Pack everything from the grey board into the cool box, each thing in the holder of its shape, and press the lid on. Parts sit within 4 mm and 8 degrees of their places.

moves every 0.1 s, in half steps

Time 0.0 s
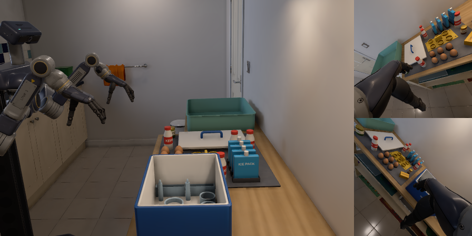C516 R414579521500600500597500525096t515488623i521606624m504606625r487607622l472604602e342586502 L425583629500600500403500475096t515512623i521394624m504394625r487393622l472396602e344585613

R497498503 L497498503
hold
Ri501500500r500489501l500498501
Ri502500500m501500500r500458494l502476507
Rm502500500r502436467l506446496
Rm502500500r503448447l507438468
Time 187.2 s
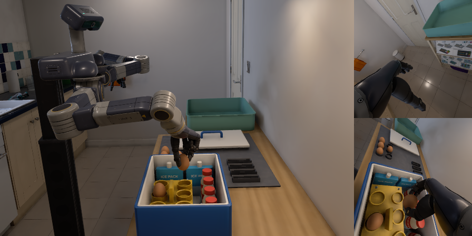C516 R501606484500600501553499585035t515521624i524571626m507571625r490543556l478542551e416565473 L397589757500600500442500418096t515512623i521394624m504394625r487393622l472396602e445547706

R501584452t502512498i499494499e515536505
R500570476e508534506
R498546491e504524505
R497522500e497510503
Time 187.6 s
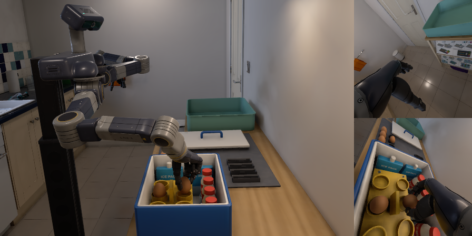C516 R502621477500600500553500585035t516521624i524571626m507571625r490543556l478542551e418572474 L397588757500600500442500418096t515512623i521394624m504394625r487393622l472396602e445547706

hold
R497498500
hold
hold
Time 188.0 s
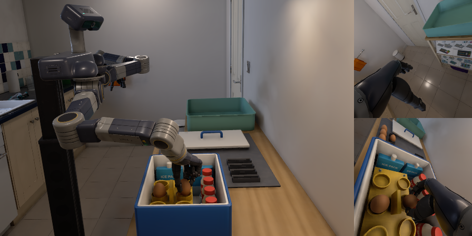C516 R501622477500600500553500585035t516521624i524571626m507571625r490543556l478542551e418572474 L397588757500600500442500418096t515512623i521394624m504394625r487393622l472396602e445547706

R498498501
hold
R497498503
R495498504
R497498503
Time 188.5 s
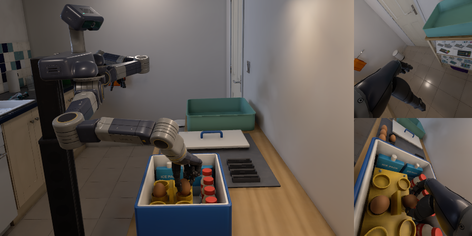C516 R501622477500600500553500585035t516521624i524571626m507571625r490543556l478542551e417572474 L397589757500600500442500418096t515512623i521394624m504394625r487393622l472396602e445547706

hold
hold
R497506500
R497512500
R499514498
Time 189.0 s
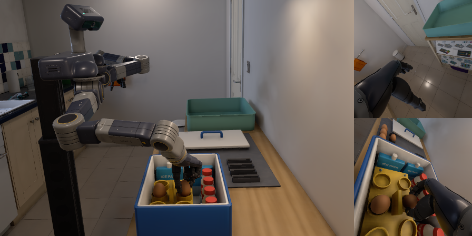C516 R501624477500600500553500585035t516521624i524571626m507571625r490543556l478542551e417573474 L397589757500600500442500418096t515512623i521394624m504394625r487393622l472396602e445547706

R499512498499500498500t500512498
R497508500
hold
hold
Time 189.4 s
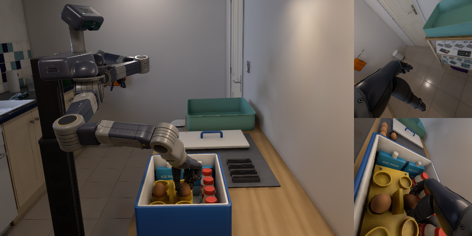C516 R501626477501600499553500585035t515521624i524571626m507571625r490543556l478542551e417574474 L397589757500600500442500418096t515512623i521394624m504394625r487393622l472396602e445547706

Rt500509498i499495499m500496499
Rt500503500i500498500m500499500
Rt500499500i500501500m500501500
Rt500498500i500502500m500502500
